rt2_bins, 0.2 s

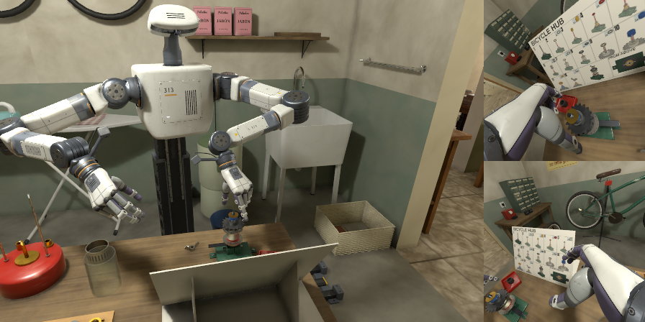R 527 -254 1051, 13 70 -70, 98 -18 0, 80, tips 15 -1 124, 24 94 125, 6 94 125, -10 40 66, -21 39 59. L 502 41 940, 0 0 -100, -98 -18 0, 71, tips 15 12 123, 15 -104 124, 6 -44 74, -10 -41 66, -22 -39 60. Base. Camera 1230 -329 1470, -81 44 -40, 47 88 1

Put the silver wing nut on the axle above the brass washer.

0 128 128 128 128 128 128 43 128 128 128 128 128 128 128 128 128 128 128 128 128 128 128 124 121 142 128 128 126 108 128 115 129 128 139 129 128 128 128 128 128 128 128 128 128 128 128 128
